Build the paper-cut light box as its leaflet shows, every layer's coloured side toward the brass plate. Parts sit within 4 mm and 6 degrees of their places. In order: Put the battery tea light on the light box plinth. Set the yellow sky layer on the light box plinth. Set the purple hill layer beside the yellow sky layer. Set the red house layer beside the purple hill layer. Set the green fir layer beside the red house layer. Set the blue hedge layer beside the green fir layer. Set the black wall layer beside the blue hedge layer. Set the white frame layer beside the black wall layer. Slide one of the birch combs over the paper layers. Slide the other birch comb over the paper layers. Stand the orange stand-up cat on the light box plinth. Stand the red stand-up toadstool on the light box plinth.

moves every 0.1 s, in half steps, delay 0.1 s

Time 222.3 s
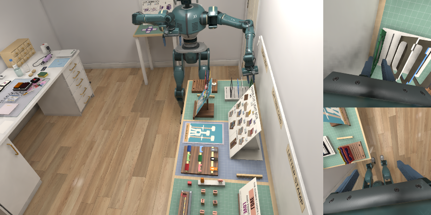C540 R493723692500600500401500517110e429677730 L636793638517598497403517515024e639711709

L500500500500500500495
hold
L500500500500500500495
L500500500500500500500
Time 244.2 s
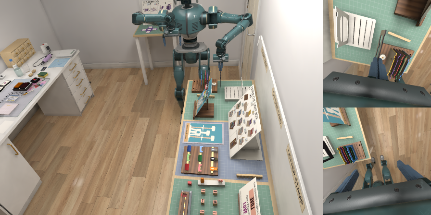C540 R493723692500600500401500517110e429676730 L578768658500600498401500516002e634697706

L418452554
L418452554498502502500
L418454554
L418460556498500500500e448468478
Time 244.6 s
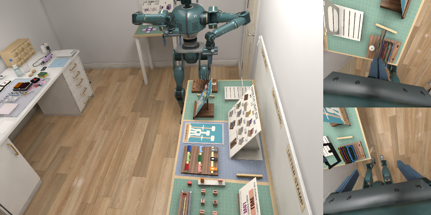C540 R493723692500600500401500517110e429677730 L560758670499600496401500516002e628691702

L418484554498500500500e440472476
L424518550e438488473
L448560535500500502500
L474592517
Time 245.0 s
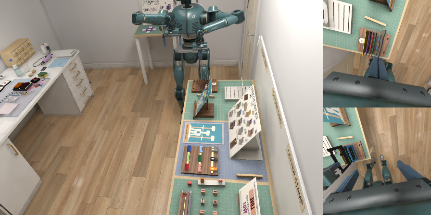C540 R493723692500600500401500517110e429676730 L543755682500600494401501517002e615686697

L493606505
L500604500e486552484
L500586500e487542489
L500566500e487528493
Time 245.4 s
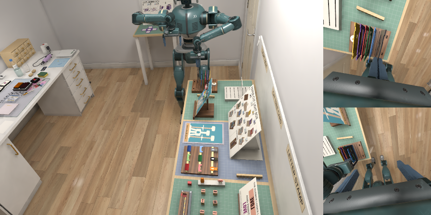C540 R493723692500600500401500517110e429676730 L539776684499600494401500516002e610696693

L500536500e492516495
hold
hold
hold
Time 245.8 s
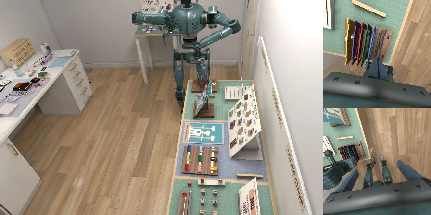C540 R493723692500600500401500517110e429676730 L539784684499600494401500517002e608700691

hold
hold
hold
L504506496
L507512491
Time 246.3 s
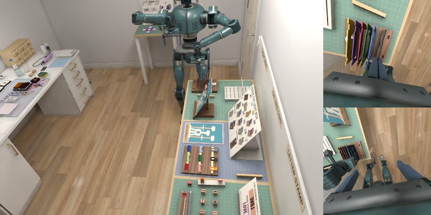C540 R493723692500600500401500517110e429676730 L539784684499600494401500516002e608700691

L505516492
L502514498
L500512500
L500512500
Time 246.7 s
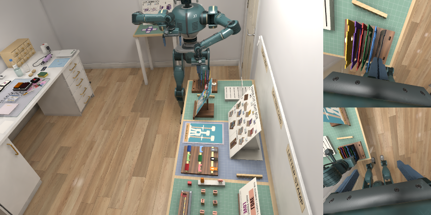C540 R493723692500600500401500517110e429676730 L540788683499600494401500516002e609702691

L502510504
L501506508
L499508506
L500512502
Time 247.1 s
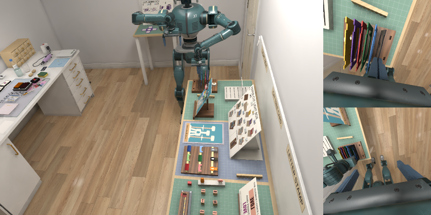C540 R493723692500600500401500517110e429676730 L540789684499600494401500516002e609703691

L499518494508500499500
L498518486514500500500
L497512490512500499500
L498504496504500500500
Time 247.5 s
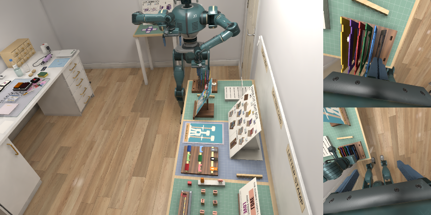C540 R493723692500600500401500517110e429676730 L540793682500600500401499516002e608705691

hold
hold
L500502500500500500510
L500502500500500500507
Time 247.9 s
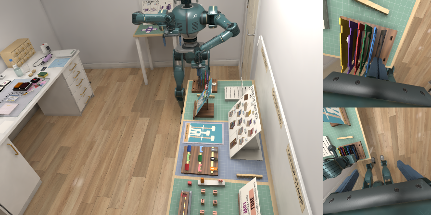C540 R493723692500600500401500517110e429676730 L540793682500600501401499516002e607706691

hold
hold
L504482498
L509450495
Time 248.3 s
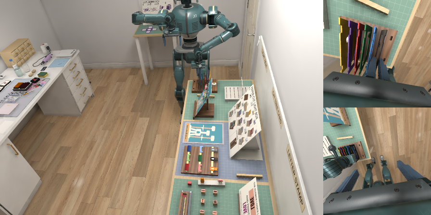C540 R493723692500600500401500517110e429676730 L540793682500600501401500516008e607706691

L530434485498500500517
L562444468e556466524
L587468457e573476534
L598488450e571492536
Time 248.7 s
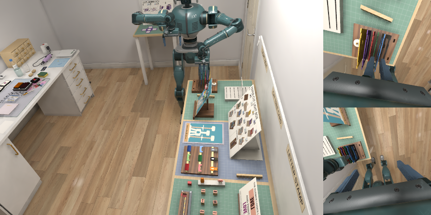C540 R493723692500600500401500517110e429676730 L549781677500600500401500516022e615700694

L602500451
L602504451
L602506451
L600506448
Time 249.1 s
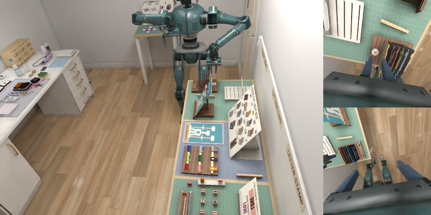C540 R493723692500600500401500517110e429677730 L571781666499600501401499516025e630700702

L600506448e537504530
L600504448e529504525
L600502448e524508521
L602504451e518510516
